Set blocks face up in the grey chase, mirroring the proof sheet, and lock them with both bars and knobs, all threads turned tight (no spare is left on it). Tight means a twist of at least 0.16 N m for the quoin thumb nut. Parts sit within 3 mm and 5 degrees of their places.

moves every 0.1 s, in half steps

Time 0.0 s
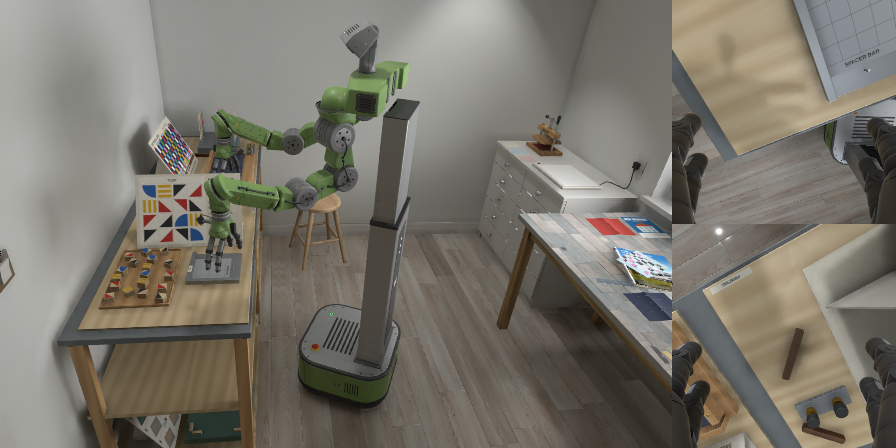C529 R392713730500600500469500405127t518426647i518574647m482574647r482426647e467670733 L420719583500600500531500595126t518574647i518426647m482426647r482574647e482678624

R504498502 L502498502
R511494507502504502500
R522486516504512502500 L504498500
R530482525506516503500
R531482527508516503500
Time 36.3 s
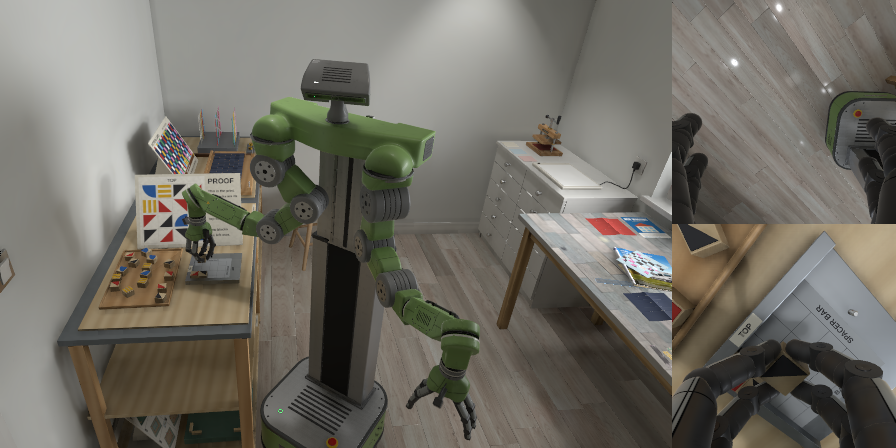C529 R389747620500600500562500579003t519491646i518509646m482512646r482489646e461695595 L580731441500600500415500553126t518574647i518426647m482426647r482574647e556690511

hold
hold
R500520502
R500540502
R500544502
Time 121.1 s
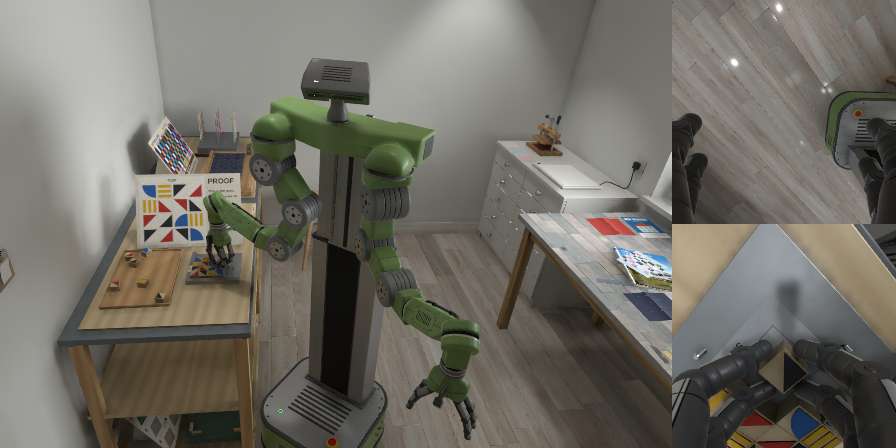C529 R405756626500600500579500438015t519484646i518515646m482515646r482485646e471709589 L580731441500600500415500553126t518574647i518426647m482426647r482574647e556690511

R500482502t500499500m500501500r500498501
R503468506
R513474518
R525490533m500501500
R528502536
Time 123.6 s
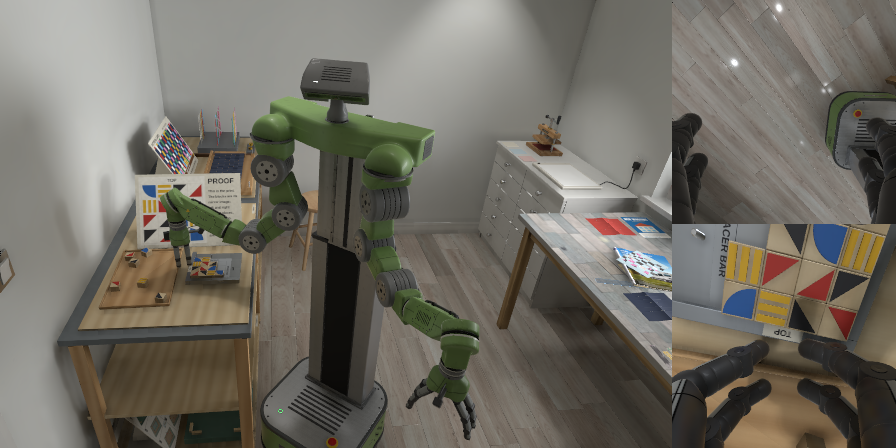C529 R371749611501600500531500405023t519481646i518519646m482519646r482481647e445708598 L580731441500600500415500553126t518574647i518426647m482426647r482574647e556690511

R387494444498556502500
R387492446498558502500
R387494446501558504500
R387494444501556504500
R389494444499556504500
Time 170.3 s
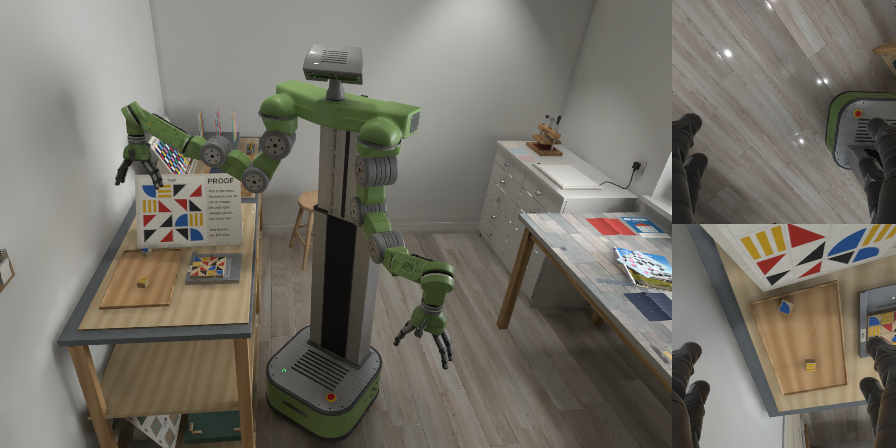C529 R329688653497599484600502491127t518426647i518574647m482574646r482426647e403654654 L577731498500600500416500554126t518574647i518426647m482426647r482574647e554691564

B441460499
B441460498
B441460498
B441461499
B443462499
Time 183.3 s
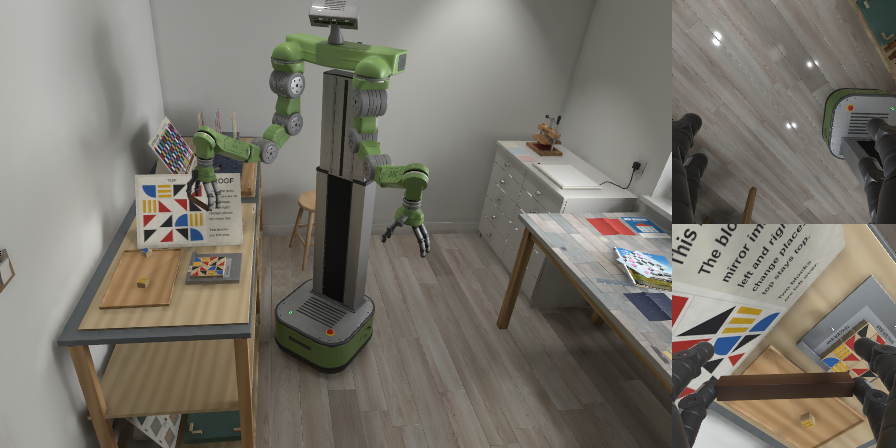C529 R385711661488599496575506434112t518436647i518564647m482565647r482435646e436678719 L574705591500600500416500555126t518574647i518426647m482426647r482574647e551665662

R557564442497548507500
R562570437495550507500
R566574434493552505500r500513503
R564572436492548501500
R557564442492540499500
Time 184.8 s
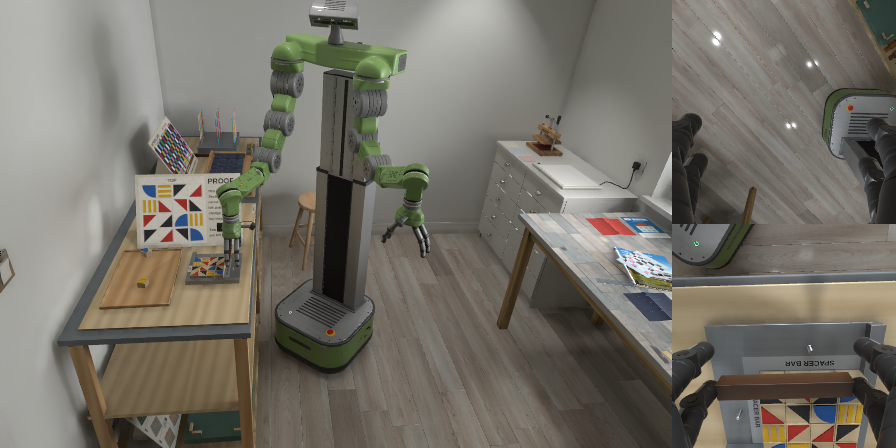C529 R418747627500600501512501401112t518436647i518564647m482565647r482436647e442679700 L574705591500600500416500555126t518574647i518426647m482426647r482574647e551665662

hold
hold
R498500502m500485502
R496500503m500485501
Rr500515501
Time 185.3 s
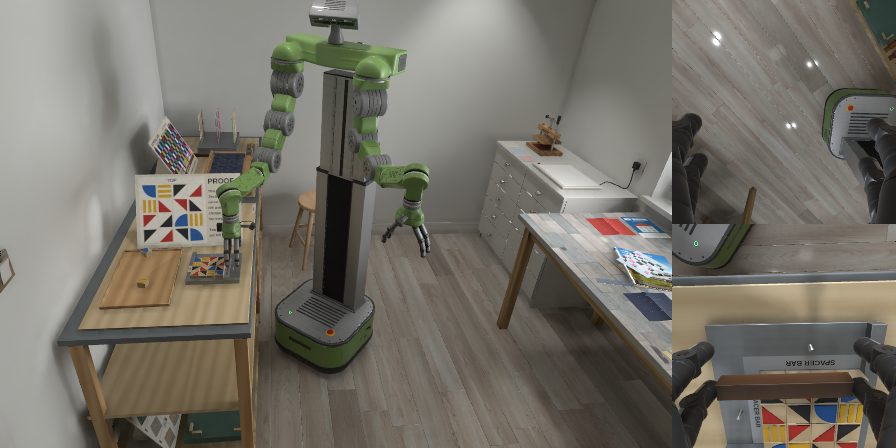C529 R417747627500600501512501401112t518436647i518564647m482564646r482435647e442679700 L574705591500600500416500555126t518574647i518426647m482426647r482574647e551665662

hold
Rm500485502r500515502
hold
R500504500m500485503
R501516496498498500500
R503528493m500484503r500515503
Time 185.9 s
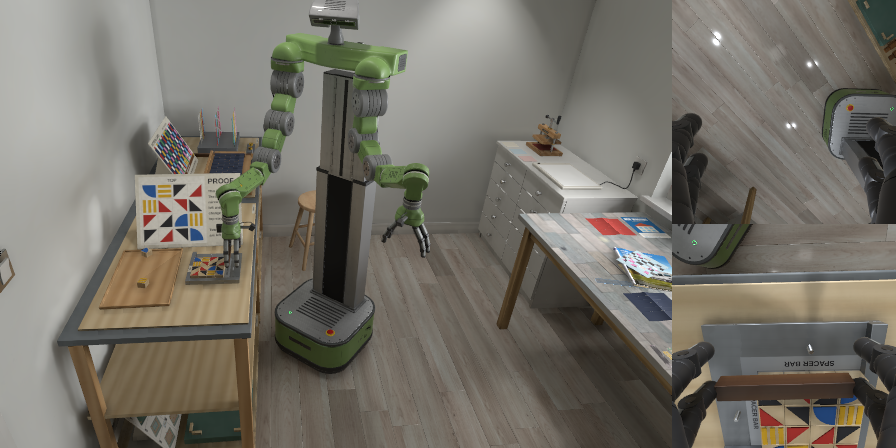C529 R417749627500600500512500401112t518436647i518564647m482565646r482436646e442679699 L574705591500600500416500555126t518574647i518426647m482426647r482574647e551665662

R503534495
R500532500r500516503
R494528503
R492518501t500495500i500504500m500489504r500512504
Rt500491500i500509500m500494505r500506505
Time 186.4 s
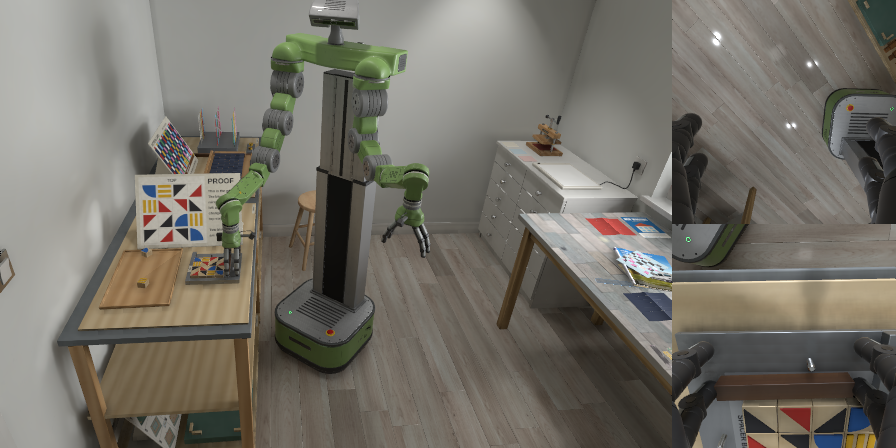C529 R417757626500600500513500401114t518435647i518565647m482565646r482435647e441677697 L574705591500600500416500555126t518574647i518426647m482426647r482574647e551665662

Rm500496505r500505505
Ri500504500m500497503r500504503
Rm500498502r500503502
Rm500498501r500501501
Rm500499500r500500501
Rm500500499r500499499
Rm500502499r500499499
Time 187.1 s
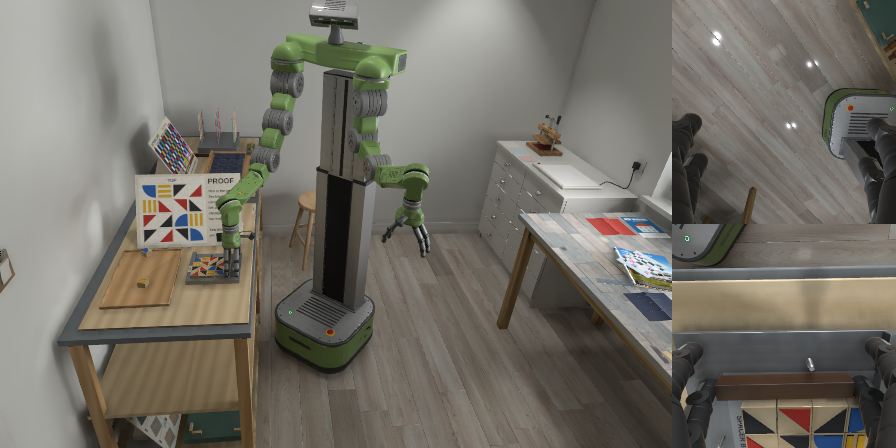C529 R417757626500600500513500401127t518427647i518573646m482567649r482433649e441677697 L574705591500600500416500555126t518574647i518426647m482426647r482574647e551665662

Rm500503499r500498498
Rm500504498r500496498
R499496504496500499500m500504498r500496498
R497490505486500498500
R498484502479500497500m500502499r500498499
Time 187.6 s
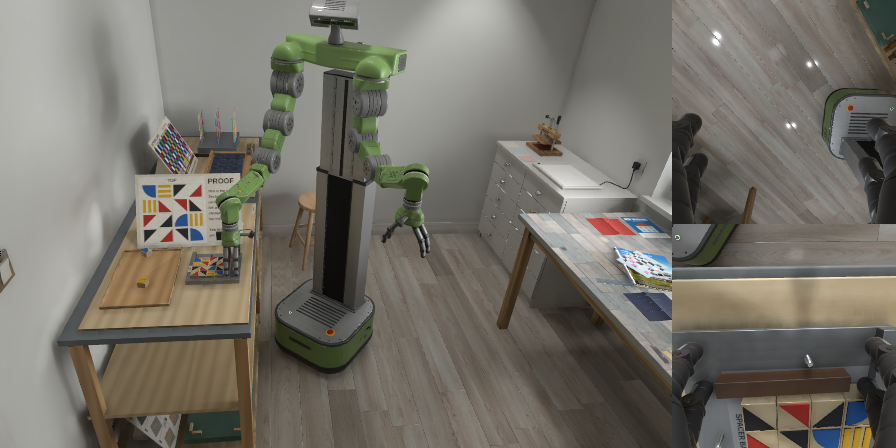C529 R417756625501600493513493401127t518427647i518573646m482572647r482429647e442680700 L574705591500600500416500555126t518574647i518426647m482426647r482574647e551665662

R501490496
R502496486496500499500
R503500479
R502498477
R503498479
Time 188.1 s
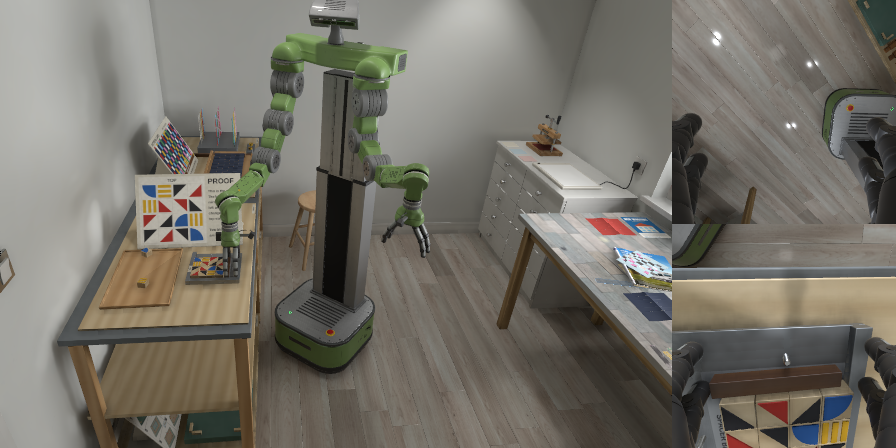C529 R417755620502599490513490401127t518427647i518573646m482572647r482428647e441679699 L574705591500600500416500555126t518574647i518426647m482426647r482574647e551665662

R502498488
hold
hold
R498498502
hold
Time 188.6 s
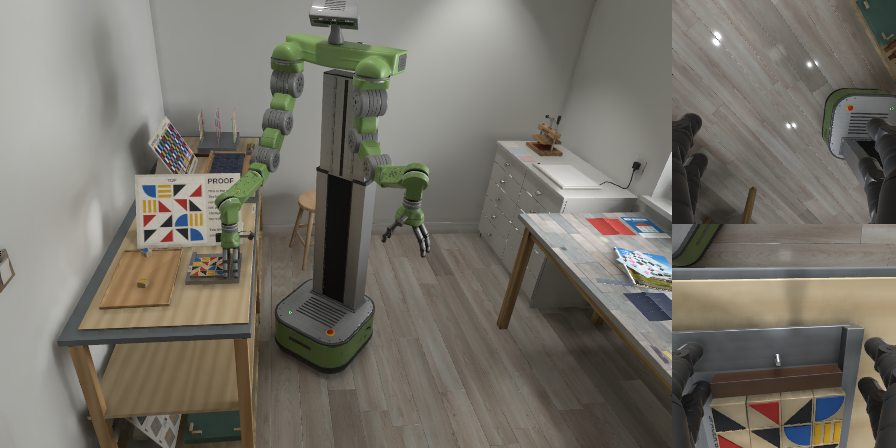C529 R417755619502599490513490401127t518427647i518573646m482572647r482428647e441677697 L574705591500600500416500555126t518574647i518426647m482426647r482574647e551665662

hold
R501480506
R500460510t500499500i500501500m500502500r500498500
R494444515500502502500
R489434520502504502500r500499500
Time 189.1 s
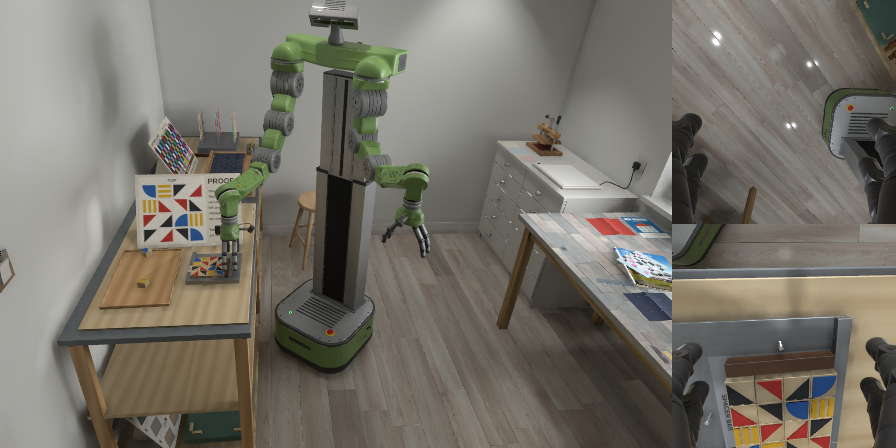C529 R417746621501599489512489401127t518426647i518574646m482574646r482426646e442679700 L574705591500600500416500555126t518574647i518426647m482426647r482574647e551665662

R475436533507504503500
R462442549513504504500
R449438561515496504500
R441428569514484502500
R433422572514472498500
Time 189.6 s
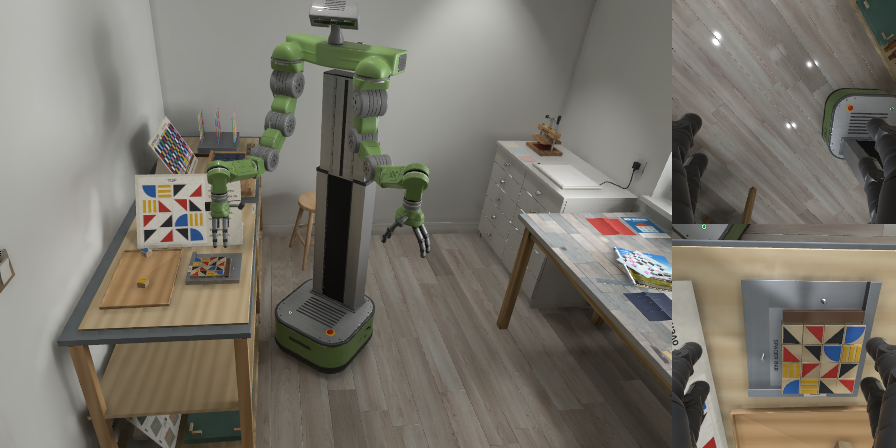C529 R404728635498600499519499402127t518426647i518574646m482574647r482426647e439679705 L574705591500600500416500555126t518574647i518426647m482426647r482574647e551665662

R433420572513464496500
R433420570511460494500
R430422569509456492500
R426424569507452491500
R425424571504452489500
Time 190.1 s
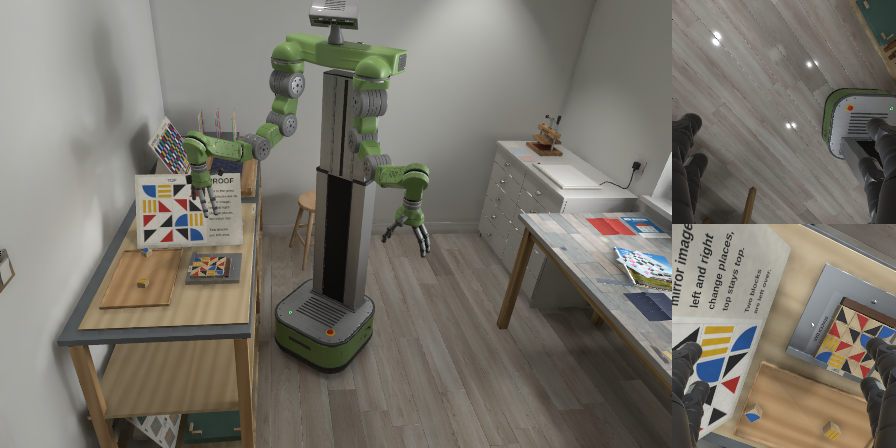C529 R385707654504600505556502417127t518426647i518574646m482574647r482426647e430669708 L574705591500600500416500555126t518574647i518426647m482426647r482574647e551665662

R427428573502458489500
R429434573500462490500
R431442572496466490500
R435448572495470493500
R439458569495476493500
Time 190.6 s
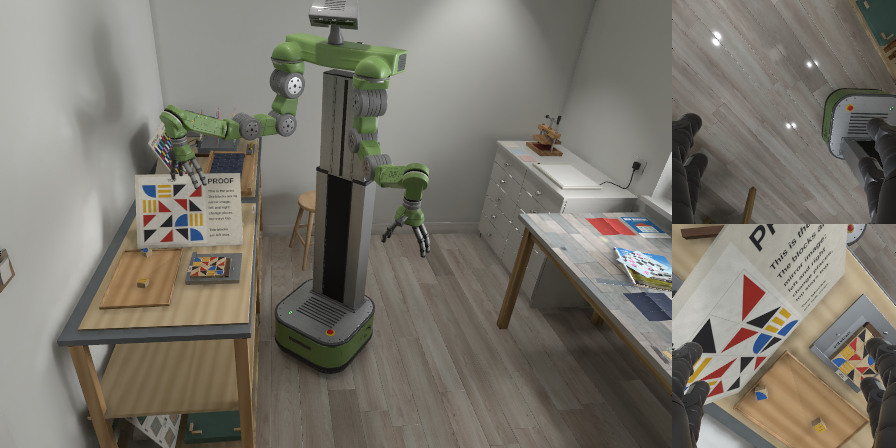C529 R367691672511599504580494440127t518426647i518574646m482574647r482426647e420650716 L574705591500600500416500555126t518574647i518426647m482426647r482574647e551665662

R446468564493480495500
R451476561493482495500
R459482560493484497500
R468488552494488499500
R475494545494490499500
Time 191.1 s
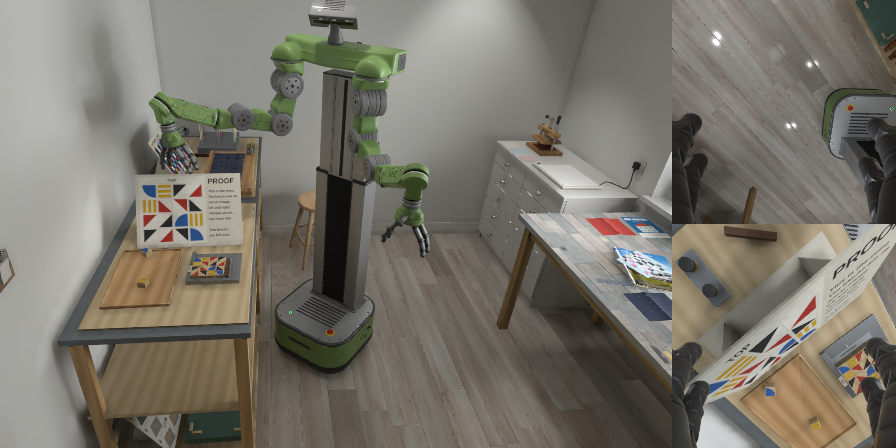C529 R355686687514599499587487453127t518426647i518574646m482574647r482426647e413642723 L574705591500600500416500555126t518574647i518426647m482426647r482574647e551665662

R479498544494488499500
R482502548494486501500
R484504549494486501500
R486506549496484503500
R492512548496482503500
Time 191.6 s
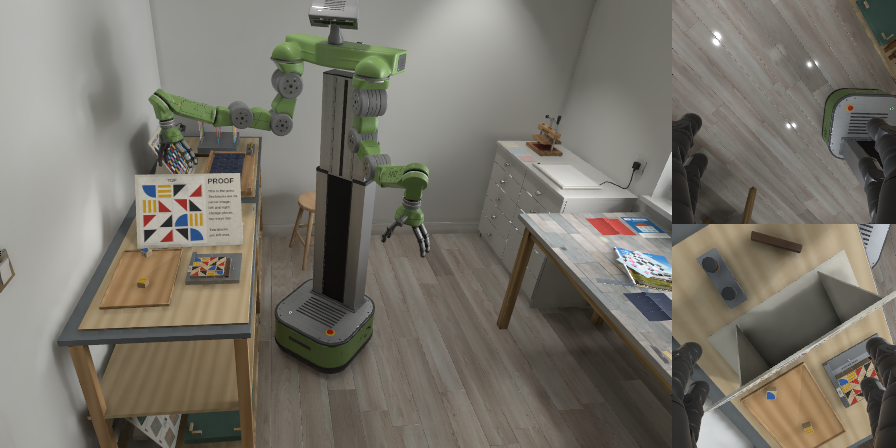C529 R350687699514599496593485467127t518426647i518574646m482574647r482426647e411642729 L574705591500600500416500555126t518574647i518426647m482426647r482574647e551665662

R496518547496482503500e510494523 Le500502498
R498524551496482503500e514500522
R503530552499482504500
R509538553499482504500
R513544551501484504500
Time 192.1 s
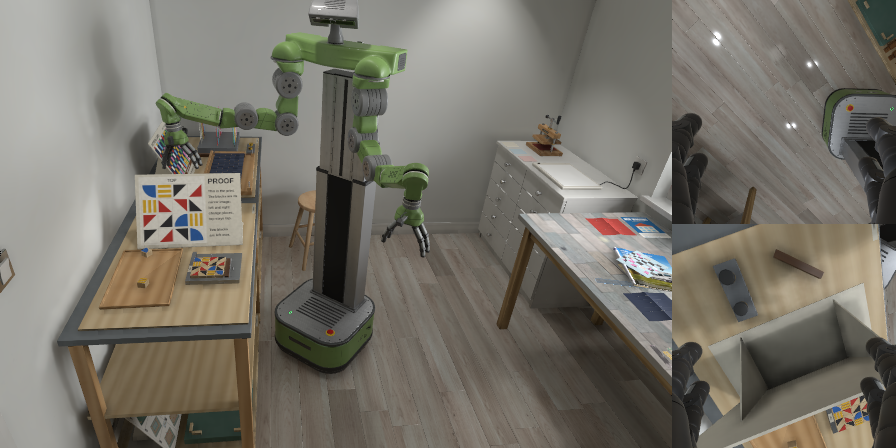C529 R351696713512599495598487484127t518426647i518574646m482574647r482426647e416646736 L574705591500600500416500555126t518574647i518426647m482426647r482574647e551665661

R516550546501492506500
R519556539503498506500
R525570538503504506500
R530584535503512506500
R538598532505524507500
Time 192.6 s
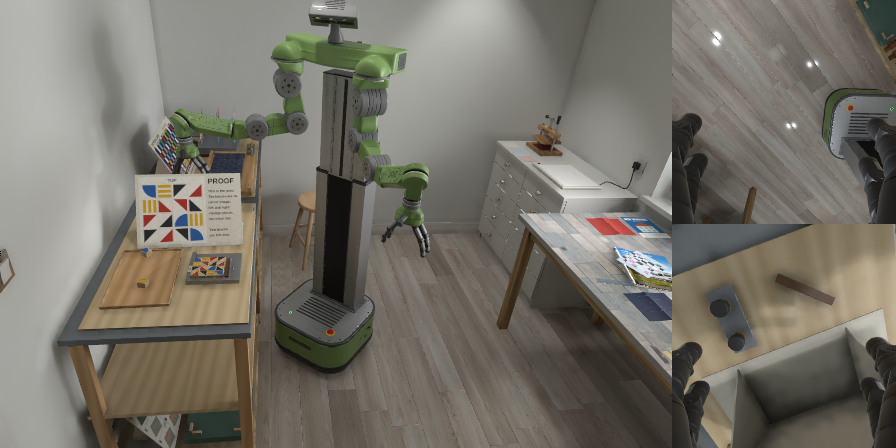C529 R357715724506600497598493480127t518426647i518574646m482574647r482426647e426659741 L574705591500600500416500555126t518574647i518426647m482426647r482574647e551665661

R541606526505532507500
R542604519505540507500
R539598514503542508500
R530574507503532506500
R521550505501522504500
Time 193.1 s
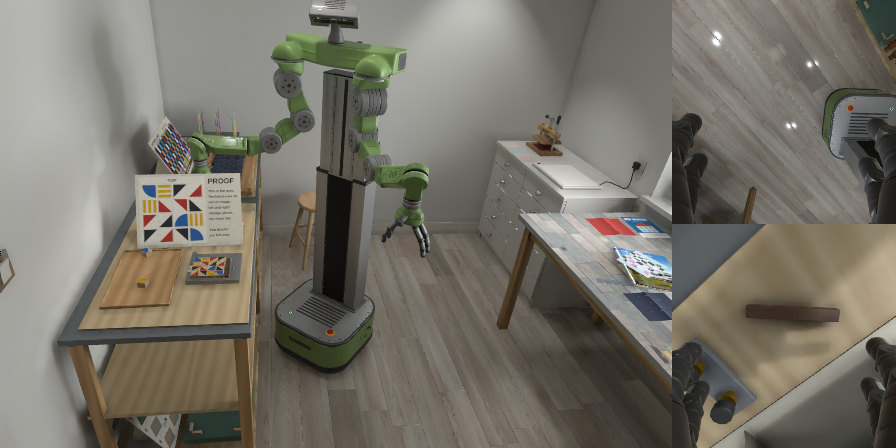C529 R366740727500600500586500449127t518426647i518574646m482574647r482426647e440674744 L574705591500600500416500555126t518574647i518426647m482426647r482574647e551665661

R511524502500512502500
R505508503
hold
hold
R505520505e504500501
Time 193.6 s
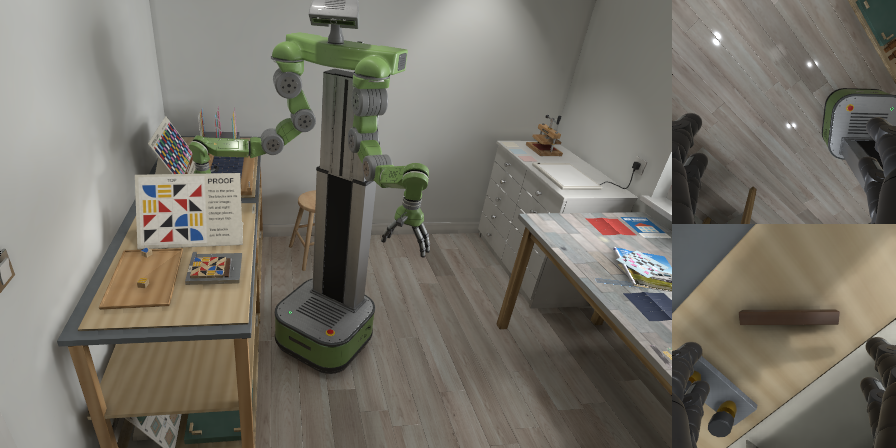C529 R367742728500600500584500446127t518426647i518574646m482574647r482426647e442676744 L574705591500600500416500555126t518574647i518426647m482426647r482574647e551665661

R512544508500502500500
R514558510
R512560510
R509554507498502502500
R503542504t500503500i500497500m500497500r500503500
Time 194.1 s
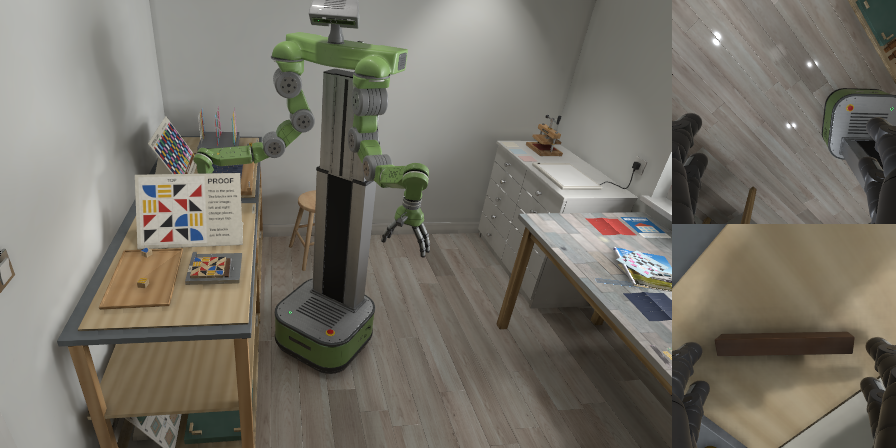C529 R370758729500600500583500445127t518426647i518574646m482574647r482426647e444679744 L574705591500600500416500555126t518574647i518426647m482426647r482574647e551665661

R500522502500500500500t500505500i500495500m500491500r500505500
Rt500505500i500495500m500495500r500505500
Rt500504500i500495500m500496500r500505500
Rt500503500i500495500m500497500r500505500
R500500502t500503500
Rt500501500i500500499
Rt500502501i500495501m500496501r500504501
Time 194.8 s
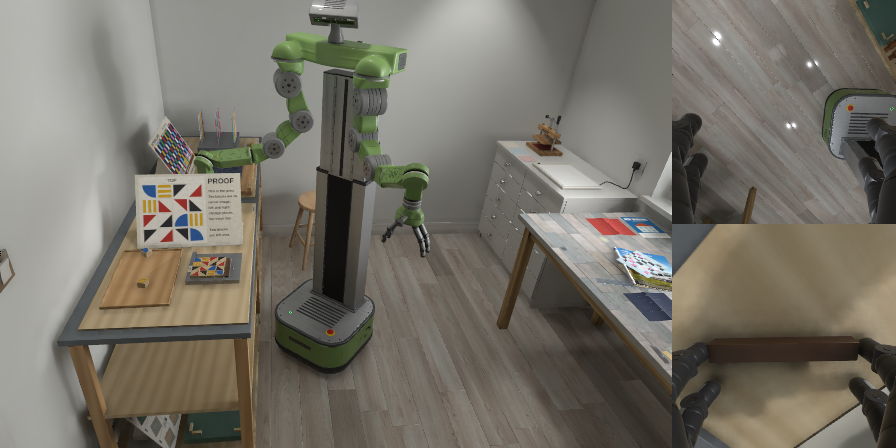C529 R370759729500600500583500445117t518434647i518566646m482564647r482436647e443680744 L574705591500600500416500555126t518574647i518426647m482426647r482574647e551665661

Rt500506502i500488503m500490502r500510502
hold
R500494502t500509501i500487502m500491501r500509501
R500474502t500510501m500494500r500506500
R500450502t500508501i500489501m500498500r500502500
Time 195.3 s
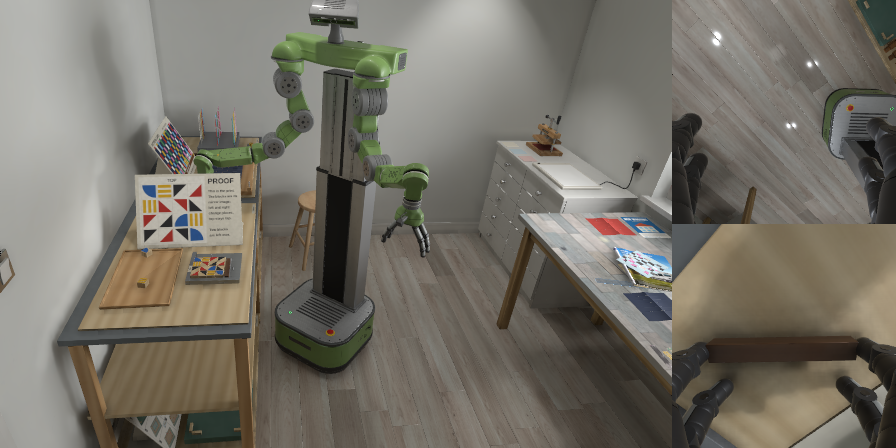C529 R370757730500600500583500445114t518434647i518564647m482552649r482448649e444679744 L574705591500600500416500555126t518574647i518426647m482426647r482574647e551665661

R494428501500490500500t500506501i500491501m500503499r500497499
R484412501500478500500t500504501i500493501m500505499r500495499
R468402501502460500500t500503501i500494501m500506499r500494499
R455394499504444499500i500495501m500505500r500495500
R455398495504440501500t500503501i500496501m500504500r500496500
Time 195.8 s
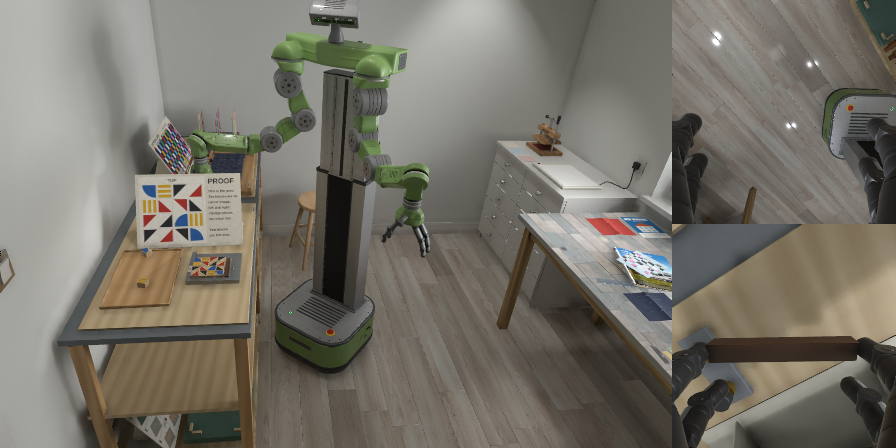C529 R363733729499600501595502470115t518433647i518564646m482558648r482442648e439672744 L574705591500600500416500555126t518574647i518426647m482426647r482574647e551665661

R460408491502444502500
R467412483502444502500t500502500m500502499r500498499
R470408477503444504500i500497500
R475412472505446503500m500502499e471462487 Le500502500
R479418469505448503500r500499500e473472484
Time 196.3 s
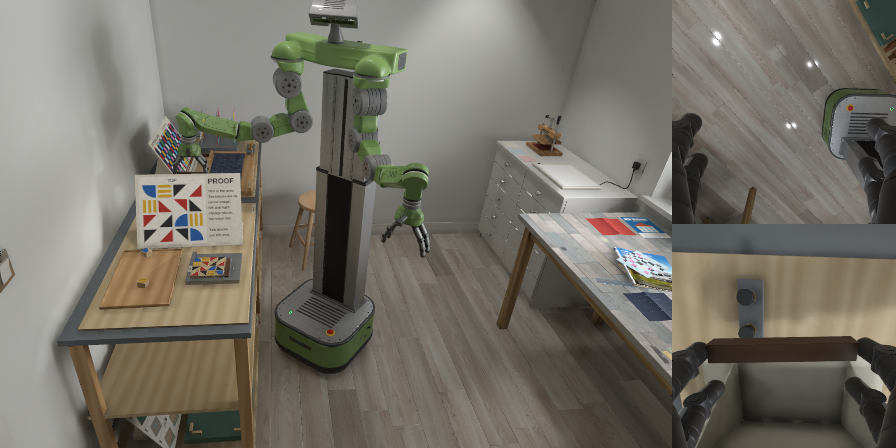C529 R354708724494600503597505523116t518433646i518564646m482561647r482439647e431660741 L574705591500600500416500555126t518574647i518426647m482426647r482574647e551665661

R482426465503448506500i500497501e477476484 Le500502498
R487430460503448506500r500499500e477480482
R491434457505450503500e480478479 Le500504498
R494438452505450503500e482474479
R497446448505450505500
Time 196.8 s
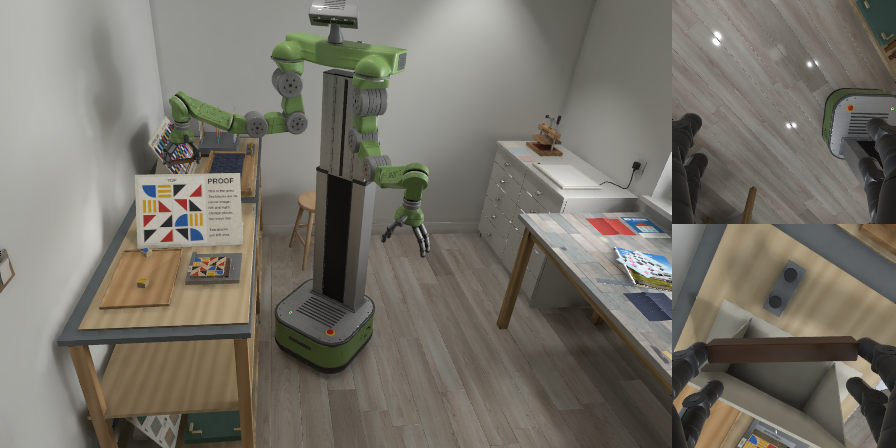C529 R350689712489599503574507566116t518433646i518565646m482562647r482438647e425654735 L574705591500600500416500555126t518574647i518426647m482426647r482574647e552666661

R501454445505452503500e490480475
R505462446502454502500e488486476
R506474454502460502500
R506486473502476502500
hold
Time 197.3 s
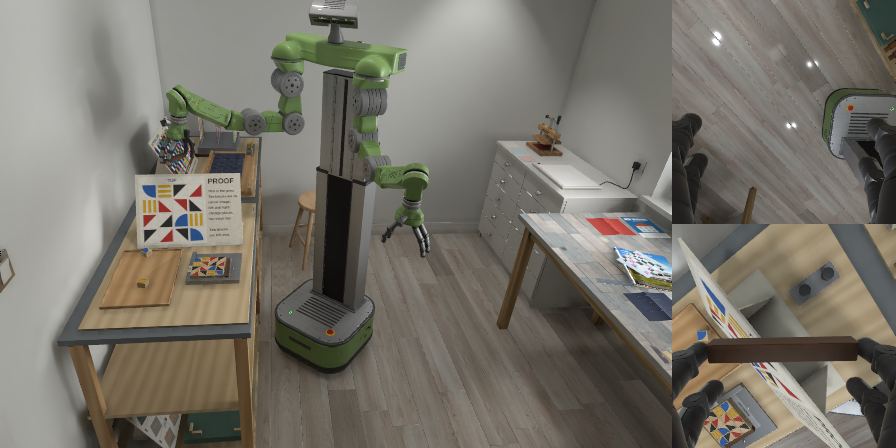C529 R351681699486599502545505589116t518433646i518565646m482562647r482438647e423649730 L574705591500600500416500555126t518574647i518426647m482426647r482574647e552666661

R500498502498500500500
hold
R500498502500498500500
R504496487502488500500
R509494470502478500500
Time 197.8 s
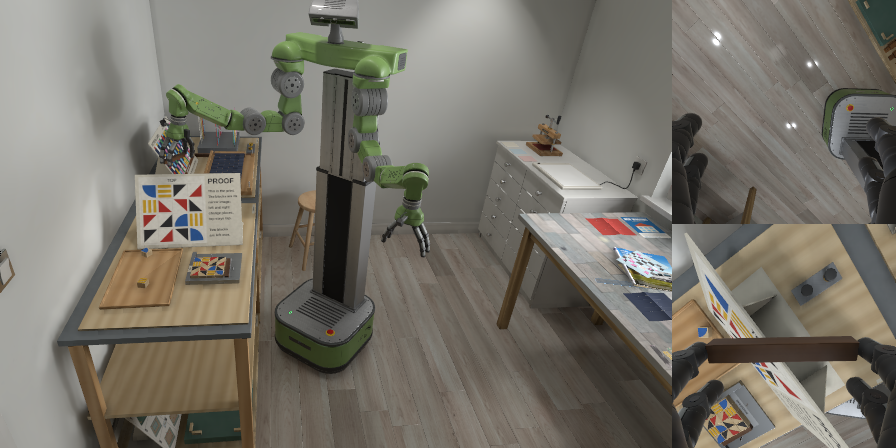C529 R351681697486599501541505591116t518433646i518565646m482562647r482438647e423649729 L574705592500600500416500555126t518574647i518426647m482426647r482574647e552666661

R513496457502468500500
R518500450504462499500
R520504450504462499500
R519508456502466500500
R523518456502464500500
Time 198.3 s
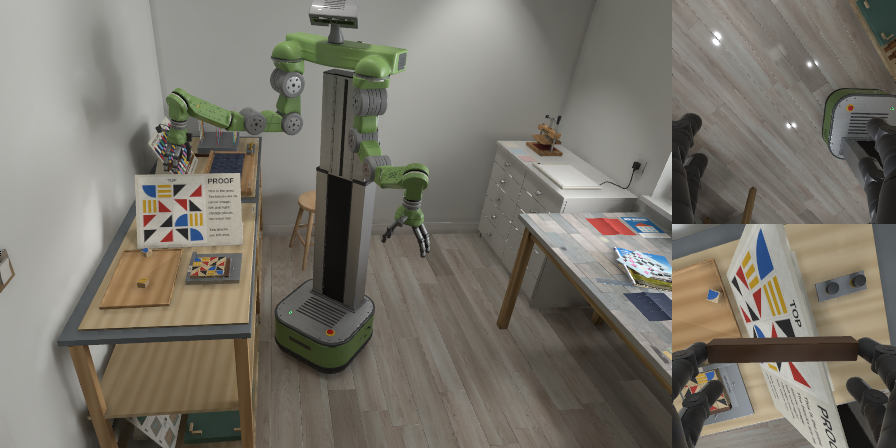C529 R356681684486599500509501600116t518433646i518565646m482562647r482438647e424647724 L574705591500600500416500555126t518574647i518426647m482426647r482574647e552666661

R527524453504460499500
R532534450504456497500
R536542447504454497500
R540552447504450497500
R544560446504446497500
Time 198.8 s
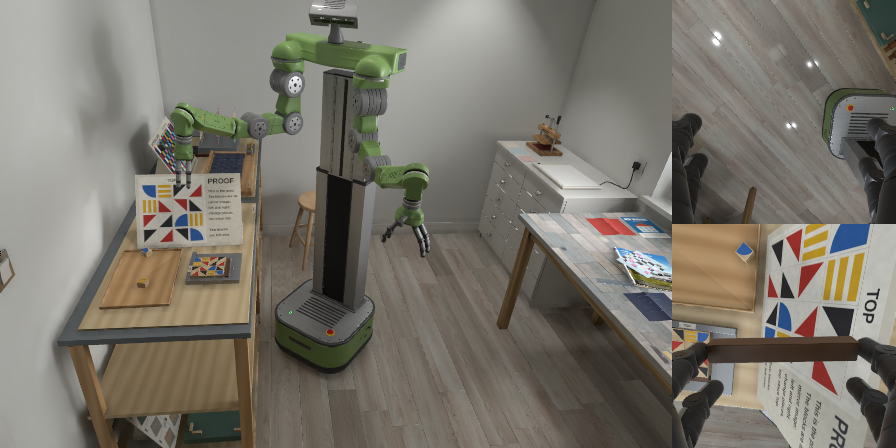C529 R365692669489599499467497594116t518433646i518565646m482562647r482438647e427651720 L574705591500600500416500555126t518574647i518426647m482426647r482574647e552666661

R546568450504444499500
R547570454502444500500
R546572458502444498500
R546574462504446497500
R548580461504444497500
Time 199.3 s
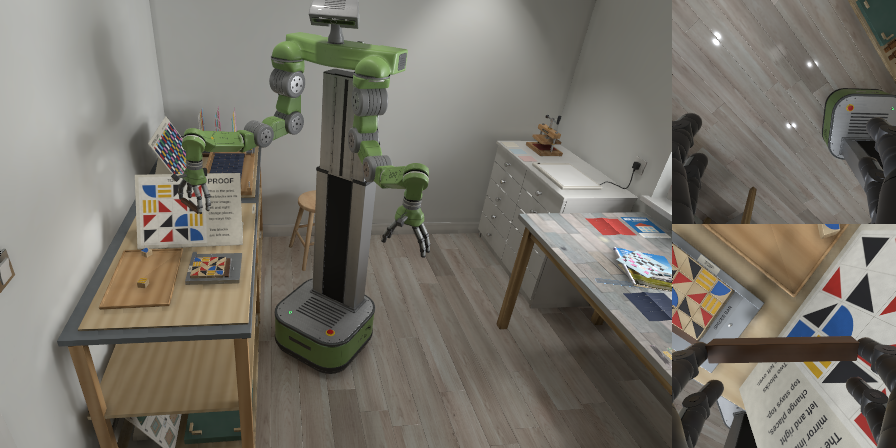C529 R377712656491600499424494564116t518433646i518565646m482562647r482438647e432658716 L574705591500600500416500555126t518574647i518426647m482426647r482574647e552666661

R550584459504442497500
R549580463502444498500
R544570470501452496500
R533554480501462496500
R524540484500472498500
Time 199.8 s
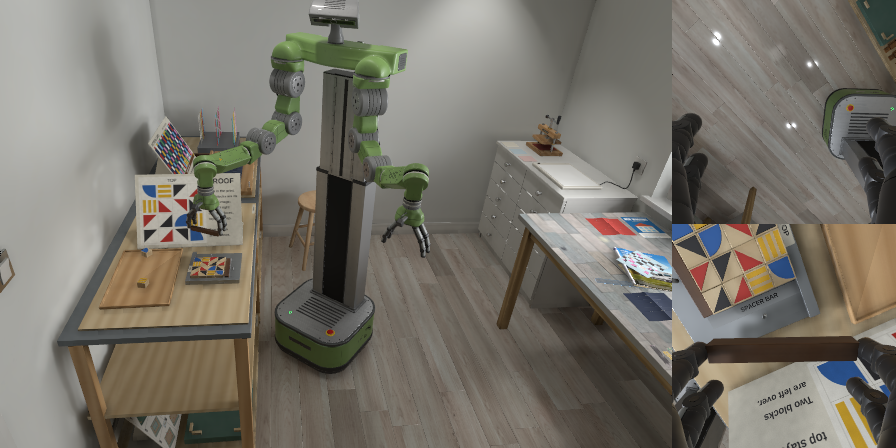C529 R390732647495600499402495522116t518433646i518565646m482562647r482438647e435664712 L574705591500600500416500555126t518574647i518426647m482426647r482574647e552666661

R529550481499468496500
R535564478501458494500
R533558478501460494500
R526542484499472496500
R515524493500484498500
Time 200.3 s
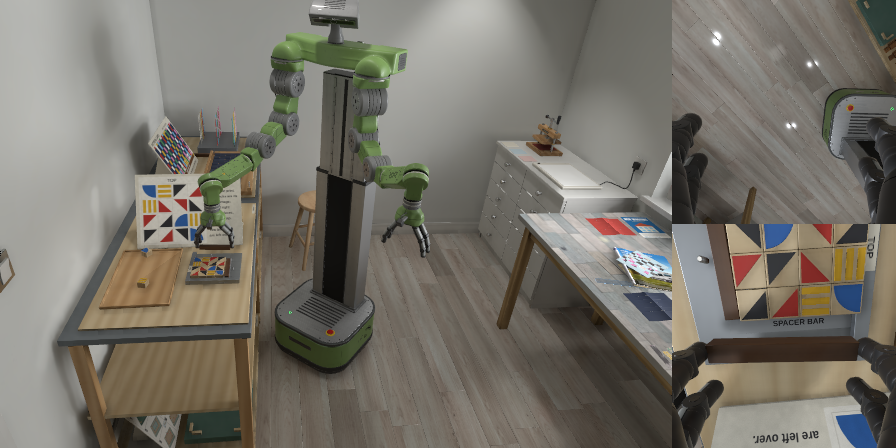C529 R398746641500600500401500490116t518433646i518565646m482562647r482438647e435666706 L574705591500600500416500555126t518574647i518426647m482426647r482574647e552666661

hold
hold
hold
R498498502
hold
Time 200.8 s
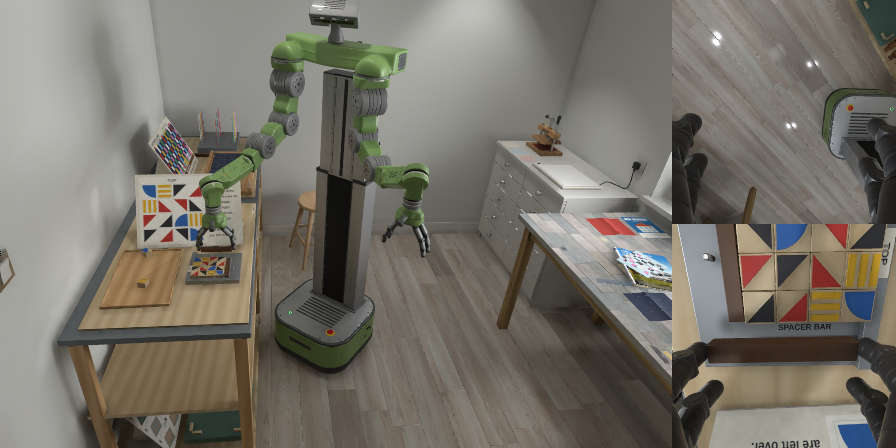C529 R398747641500600500401500487116t518433646i518565646m482562647r482438647e435666706 L574705591500600500416500555126t518574647i518426647m482426647r482574647e552666661

R500506500
R500520498
R500530498
R500534502
R500530500e497506496 Le500492500
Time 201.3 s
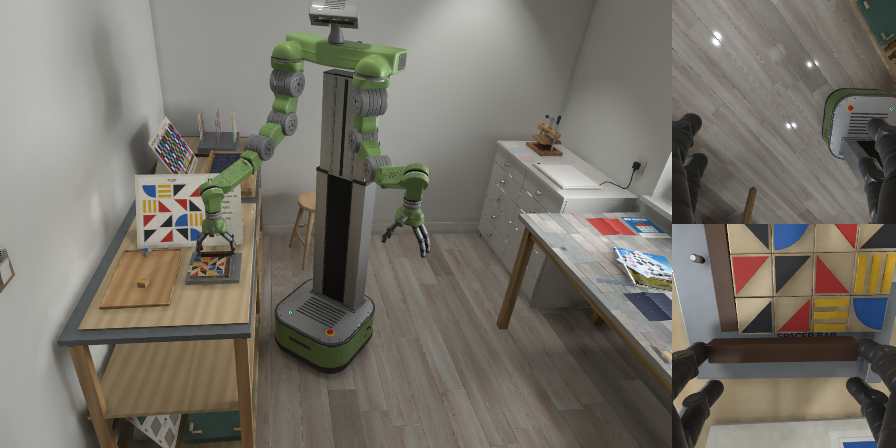C529 R398753640500600500401500487116t518433646i518565646m482562647r482438647e434667704 L574705591500600500416500555126t518574647i518426647m482426647r482574647e552666661

R500526498
R499516496t500501500i500499500
Rt500501500i500500501
Rt500499500i500501500m500501500r500499500
R500498502t500498500i500502500m500502500r500498500
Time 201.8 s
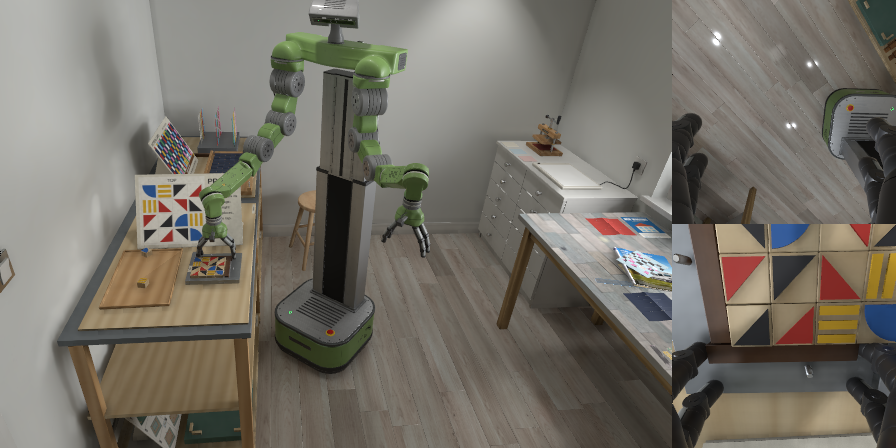C529 R398757639500600500401500487117t518433646i518566646m482562647r482438647e434668702 L574705591500600500416500555126t518574647i518426647m482426647r482574647e551665662

Rt500497500i500503500m500503500r500497500
Rt500497500i500504500m500504500r500496500
Rt500495500i500508500m500508500r500492500
Ri500508500m500507500r500493500
Rt500499501i500507499
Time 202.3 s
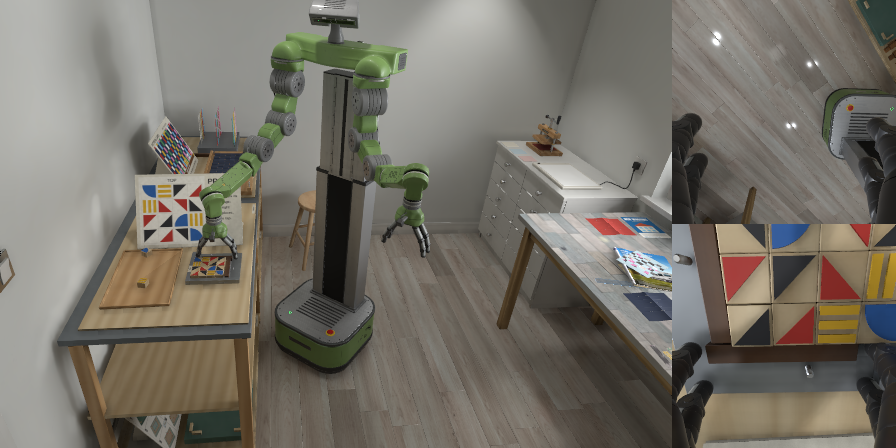C529 R399757639500600500401500488127t518426646i518574647m482572647r482428647e434668703 L574705591500600500416500555126t518574647i518426647m482426647r482574647e551665662

hold
Ri500502499
hold
Ri500501499
hold
Ri500500499
R501494504499500506500
R501488508497500517500
R497486509497498519500
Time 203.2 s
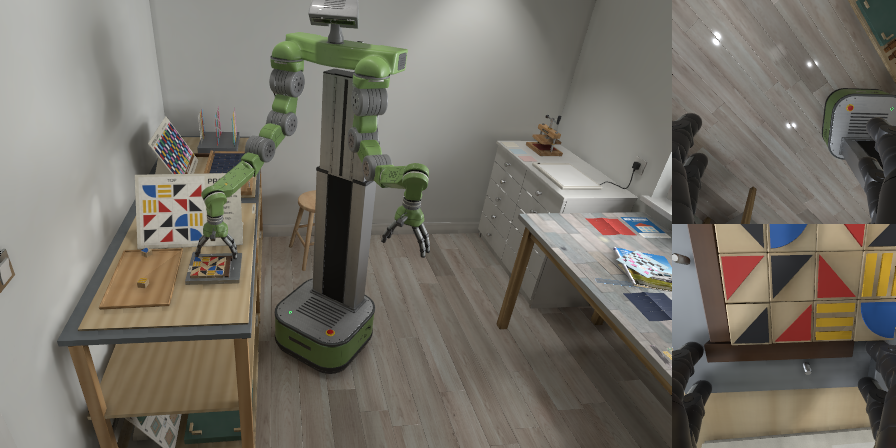C529 R398756639494600499401494488127t518427647i518574646m482572647r482428647e436669705 L574705591500600500416500555126t518574647i518426647m482426647r482574647e551665662

R489492506i500499501
R480498501501500504500
R476500500
R478500500
R480498499
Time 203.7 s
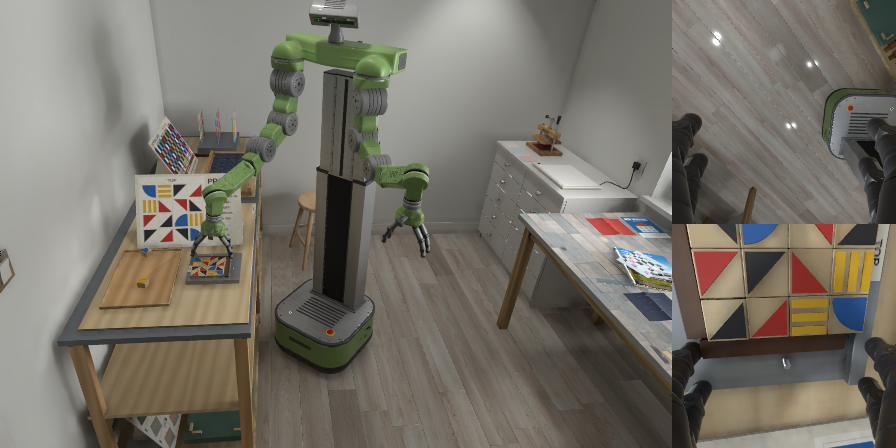C529 R393755639489599499401489487127t518427647i518573647m482572647r482428647e435669705 L574705591500600500416500555126t518574647i518426647m482426647r482574647e551665662

R486498502
hold
R499498504
hold
hold
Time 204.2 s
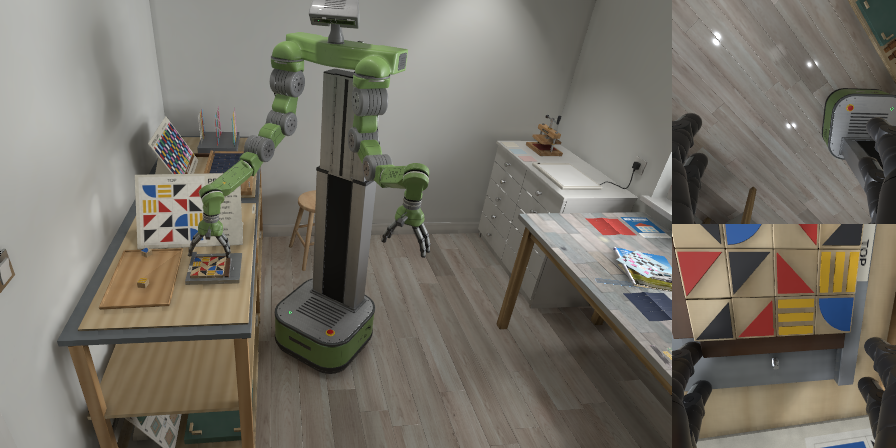C529 R392755639489599499401489487127t518427647i518573647m482572647r482428647e434669704 L574705591500600500416500555126t518574647i518426647m482426647r482574647e551665662

R502482502
R505460503t500502500i500498500m500497500r500502500
R501438508500504502500t500508500i500492500m500492500r500508500
R493422517501512504500t500511500i500489500m500489500r500511500
R479414532502524510500t500510499i500489499m500489499r500510499
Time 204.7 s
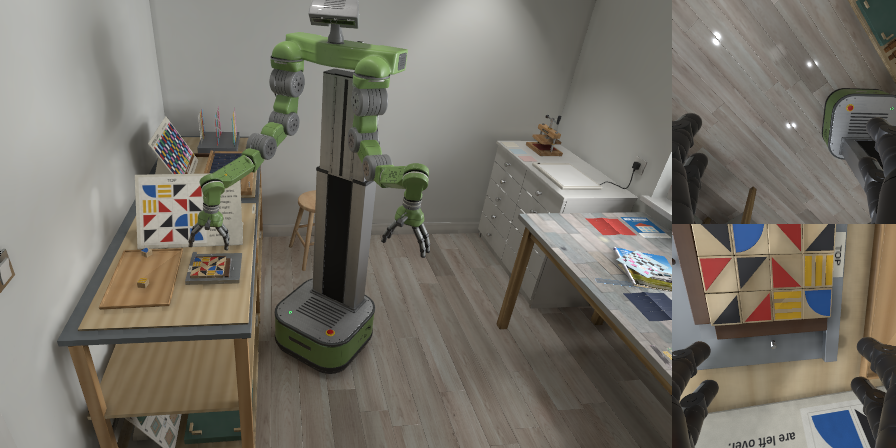C529 R391743640487599499401487491114t518435647i518565647m482564647r482436647e436667708 L574705591500600500416500555126t518574647i518426647m482426647r482574647e551665662

R469414546503534516500t500507499i500490499m500489499r500510499
R468420548501534516500t500505500i500489500m500489500r500511500
R469428546498528514500t500505500i500488500m500487500r500512500
R470428550496526513500t500507500i500487500m500487500r500512500
R467424558494528513500t500508500i500488500m500488500r500512500
